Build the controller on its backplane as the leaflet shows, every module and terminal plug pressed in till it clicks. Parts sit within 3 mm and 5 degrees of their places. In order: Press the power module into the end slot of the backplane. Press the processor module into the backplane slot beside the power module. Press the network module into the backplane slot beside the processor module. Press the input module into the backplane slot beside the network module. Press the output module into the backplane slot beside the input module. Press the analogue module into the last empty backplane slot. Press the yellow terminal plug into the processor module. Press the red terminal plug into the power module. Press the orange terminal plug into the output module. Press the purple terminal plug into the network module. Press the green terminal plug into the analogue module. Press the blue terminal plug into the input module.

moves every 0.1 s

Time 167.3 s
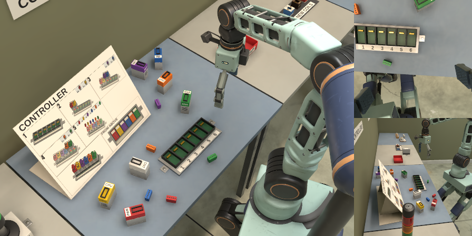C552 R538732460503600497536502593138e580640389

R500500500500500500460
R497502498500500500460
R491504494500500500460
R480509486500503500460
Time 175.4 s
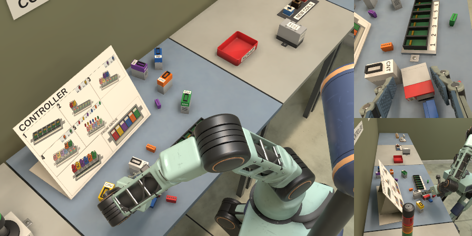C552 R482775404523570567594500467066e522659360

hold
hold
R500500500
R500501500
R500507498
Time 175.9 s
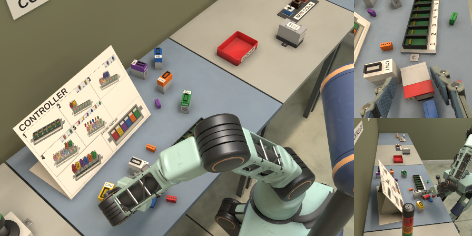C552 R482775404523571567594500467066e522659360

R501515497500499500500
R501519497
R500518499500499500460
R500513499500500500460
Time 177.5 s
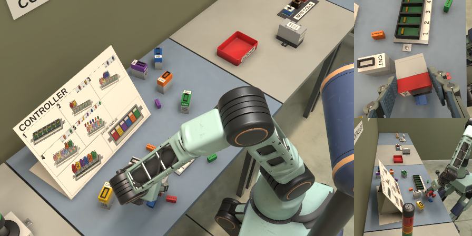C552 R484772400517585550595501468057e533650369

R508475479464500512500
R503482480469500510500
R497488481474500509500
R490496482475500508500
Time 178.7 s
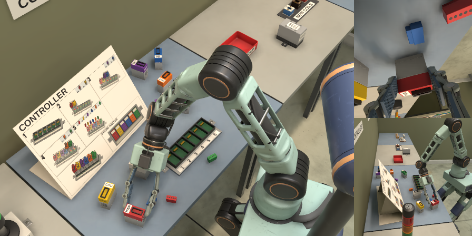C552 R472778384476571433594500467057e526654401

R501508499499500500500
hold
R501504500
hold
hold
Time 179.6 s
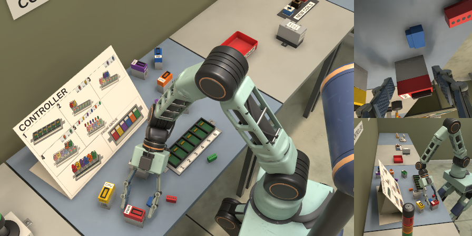C552 R473779384476570433594500467072e524655402

hold
hold
R500489500
R500478500501500499504
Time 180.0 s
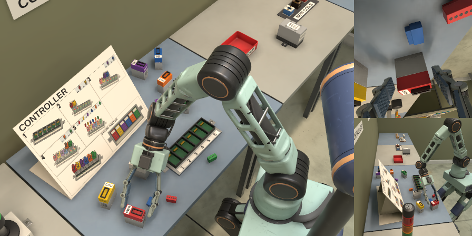C552 R473776384477571433594500467072e526654401

R500472500505500498500
R499472499509500496500
R499480497517500493500
R498489495524499491500
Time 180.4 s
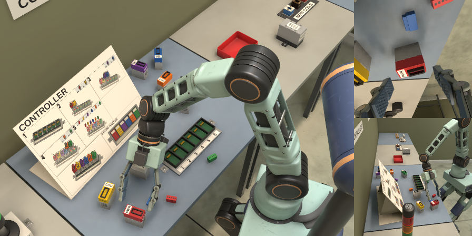C552 R473766383483584448595499467076e538646393

R496494492530499489500
R495495492532500488500
R494497492528501490500
R495500493521501493500
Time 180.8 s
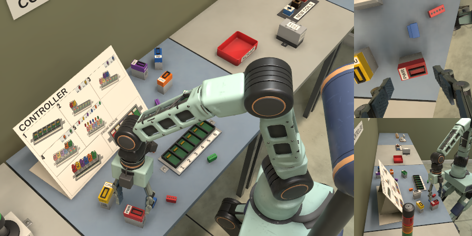C552 R471765380497599488595499468076e544644382

R497502495514501495500
R499502496509500497500
hold
R500501499
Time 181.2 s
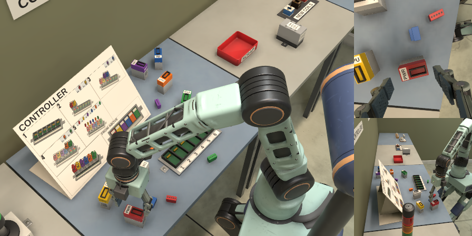C552 R470765378500600500595500467076e542645377

R500501500500500500500
hold
hold
R501507501
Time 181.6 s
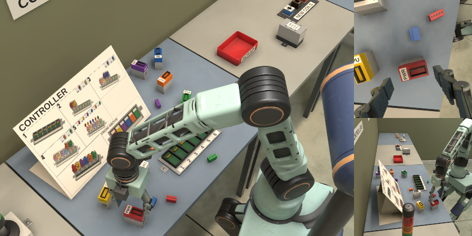C552 R470766378500600500595500467076e542645377

R502516501
R502521501
R501522500
R501520500
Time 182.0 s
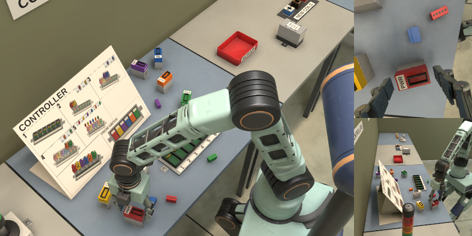C552 R471775379501600500595499467076e537647376

R500515500500500500460
R500510500500500500460
R500506500500500500460
R500502500500500500460
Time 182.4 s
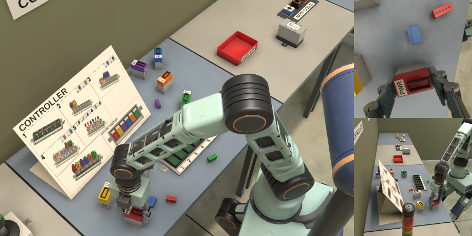C552 R471779379501600500595499467058e534648375

R500501500500500500460
R500501500500500500490
R500501500500500500490
R500501500500500500490
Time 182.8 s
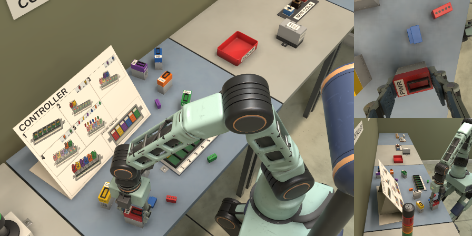C552 R471778379501600500595499467057e534648375

hold
hold
R501493501
R502484502500501500500
R506474509500503501500
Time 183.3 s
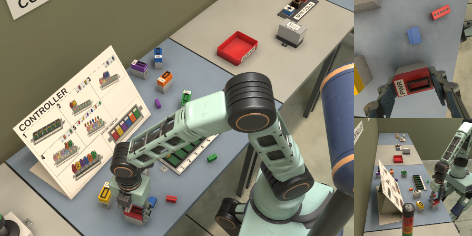C552 R471775379501600500594499467057e536647376

R512470519500504500500
R519473530500506500500
R523480538500508500500
R526489543500510499500
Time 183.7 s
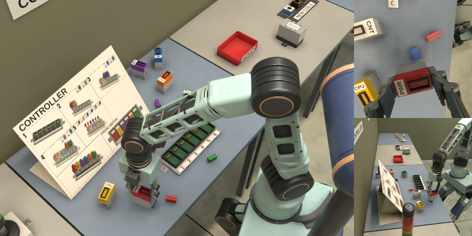C552 R479764391499600500591500459057e549642382

R526496545500511499500
R525502546501510499500
R525506546501510499500
R523507547501510500500
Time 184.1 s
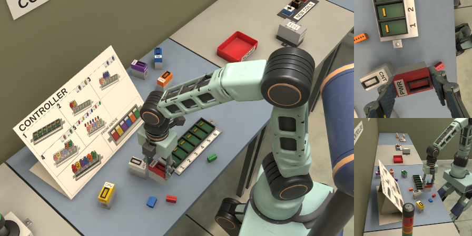C552 R489764411500600499583499445057e554641386

R521507547501509500500
R517505540501506499500
R512504531501504499500
R507503521501502500500
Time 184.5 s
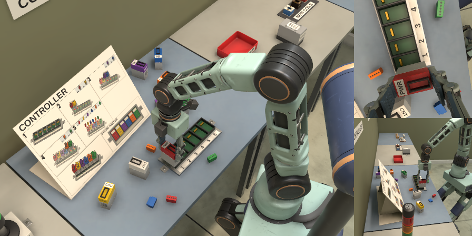C552 R496767428501600499577499437057e552642389

R504502513
R502500506
hold
hold
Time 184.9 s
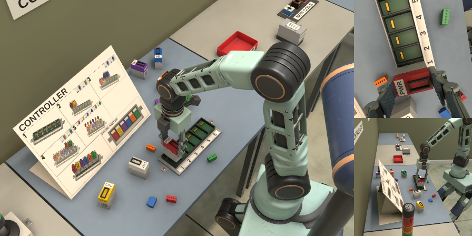C552 R498767432500600500577500436057e551642390

hold
hold
R499504500
R498508501
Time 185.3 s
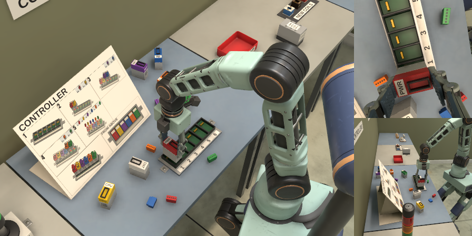C552 R497769432500600500577500436057e550642390

R499510501
R500510500
R500510500
R500510500
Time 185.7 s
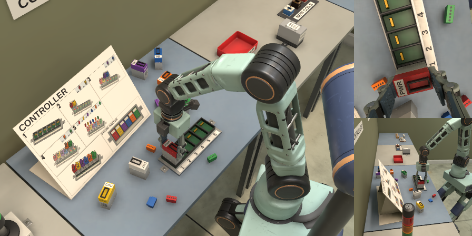C552 R497773432500600500577500436057e546643391

R500510500
R500512500
R500514500
R500517500
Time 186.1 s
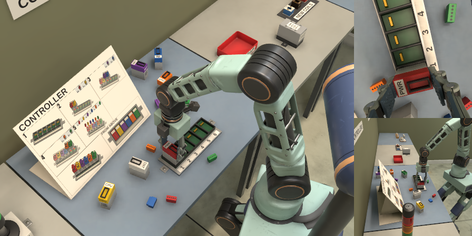C552 R497775432500600500577500436057e544644391

R500515500
R500512499
R500506499
R500500499
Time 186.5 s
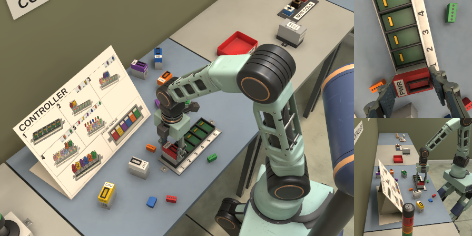C552 R497775432500600500577500436057e544644391

R500498499
hold
hold
R500498500500500500513
hold
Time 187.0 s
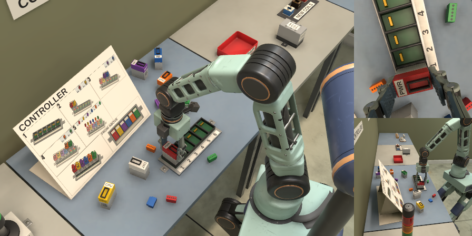C552 R497775432500600500577500436058e545644391

hold
hold
R500494500
R500482500
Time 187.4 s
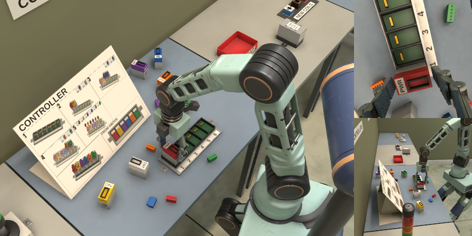C552 R497773432500600500577500436070e546643391

R499472499500497500506
R497468497500492500500
R490469492500485499500
R481472486500477499500
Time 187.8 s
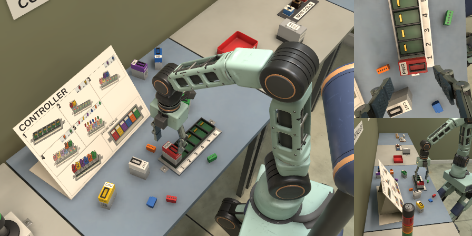C552 R494759430500600500586500450076e555641390

R473478481500470500500
R468485477500465500500
R466493475500463499500
R466499475499462500500
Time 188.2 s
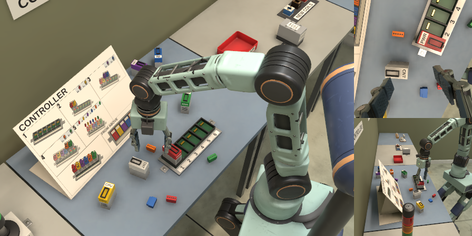C552 R480753419501600501600499501076e552642388

R468505476499461500500
R469510478500461500500
R468514478500461500500
R468516478500462501500e473511495
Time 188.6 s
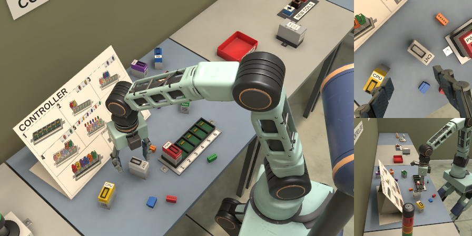C552 R467758409501600500582499557076e541645387

R468517477499463501500
R467517476500463500500
R468514478500468501500
R473510481500476501500
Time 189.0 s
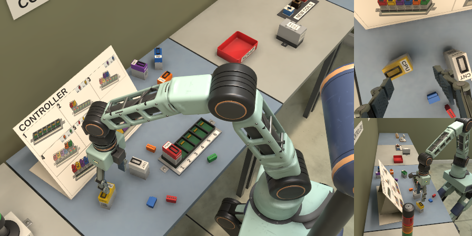C552 R454764400501600500548499588076e529651385

R480505487500484501500
R487503491499491500500
R493502495499495500500
R497501498500498501500
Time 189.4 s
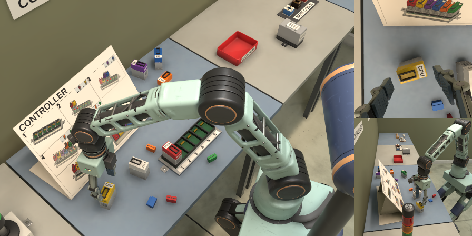C552 R448766396501600500532500595076e524654385

hold
hold
hold
R500507499500499500500
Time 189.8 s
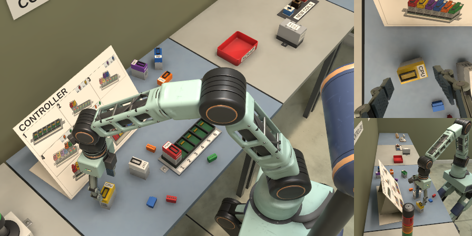C552 R448766396500600500532500595076e524654384

R501515499
R501521499500499500500
R500522500500499500500
R500519500
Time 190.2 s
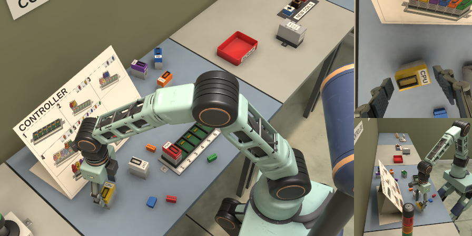C552 R448775395500600500530500595076e520656385

R500515500500500500460
R500509500500500500460
R500505500500500500460
R500502500500500500460
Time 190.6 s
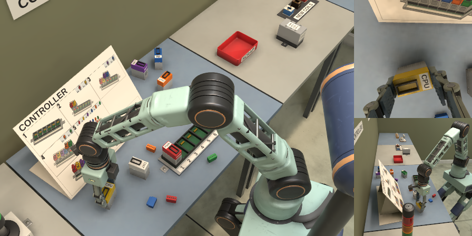C552 R448778395500600500530500595058e518657385

R500501500500500500460
R500501500500500500490
R500501500500500500490
R500501500500500500490
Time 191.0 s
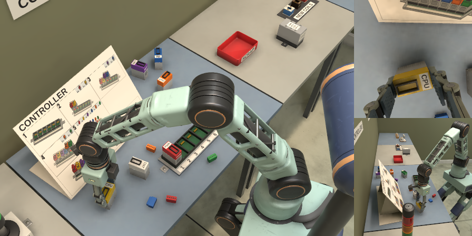C552 R448778395500600500530500595057e518657385

hold
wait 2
R500490500500498500500
R502479503500495500500
R506467512500491501500
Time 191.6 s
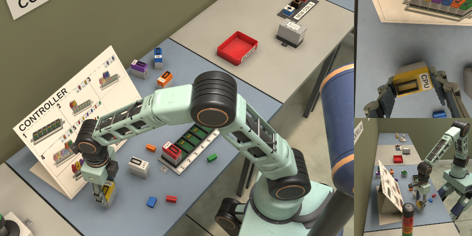C552 R448774396500600500527500596057e521656385

R511462521499486500500
R517462530499482499500
R521467536500479499500
R524473539501478500500
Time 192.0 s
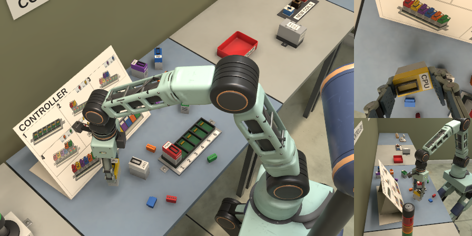C552 R455759408500600499501501600057e531649390

R526476540501476500500
R528480540500475499500
R530484540500475499500
R534487540501475500500
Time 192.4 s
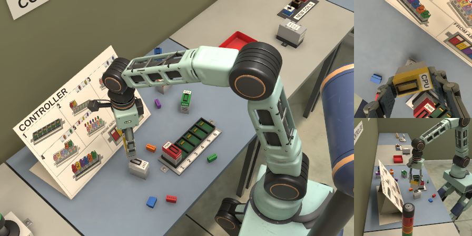C552 R466750425500600499465501594057e541645395

R538490538501476500500
R540496533500477499500
R543503529500478499500
R545510523501480499500
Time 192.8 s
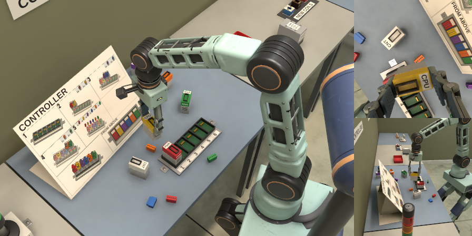C552 R484748441500600499435501576057e551643397

R544517515501484500500
R538526504500490499500
R531531495500496499500
R520529489
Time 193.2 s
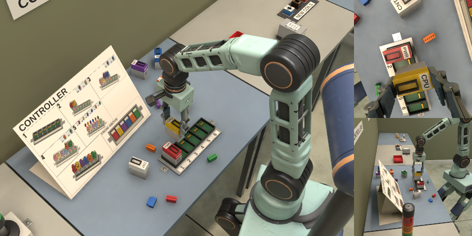C552 R500759444500600499424500565057e557641396

R511524488
R504518490
R502513494
R501506497500499500500
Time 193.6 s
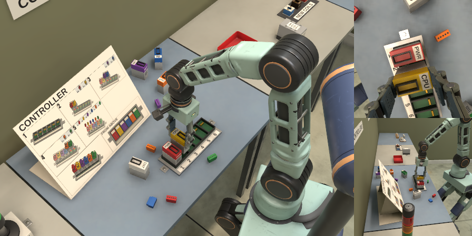C552 R503767440500600500424500565057e556642396

hold
hold
hold
R498503500
R497507500
